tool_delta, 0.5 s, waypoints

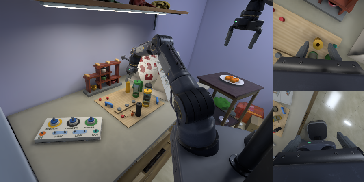R 541 117 750, 0 100 0, 99 0 -13, 110. L -25 475 996, -24 97 10, 37 0 93, 58. Base. Camera 603, 4 50 86, 100 -8 0

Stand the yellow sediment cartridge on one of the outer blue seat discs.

R500500500500500500500 L488499545500500500500
